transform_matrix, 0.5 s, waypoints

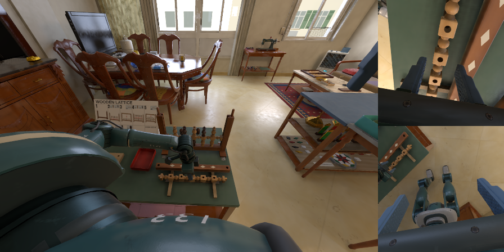R 393 -138 590, 0 0 -100, 0 -100 0, 110. L 385 203 81, 5 -11 -99, 89 46 0, 46. Base. Head 31 41. Camera 102 44 662, 65 39 -65, 52 -86 0
right matrix: 1.000 0.000 0.000 0.393 0.000 -1.000 0.000 -0.138 0.000 0.000 -1.000 0.590; gripper: 0.110
left matrix: -0.457 0.888 0.054 0.385 0.881 0.461 -0.107 0.203 -0.120 -0.001 -0.993 0.081; gripper: 0.046
base: 0.000 0.000 0.000
head: 0.541 0.707

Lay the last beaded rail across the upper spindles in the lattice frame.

left matrix: -0.472 0.879 0.061 0.389 0.873 0.476 -0.109 0.195 -0.125 0.001 -0.992 0.024
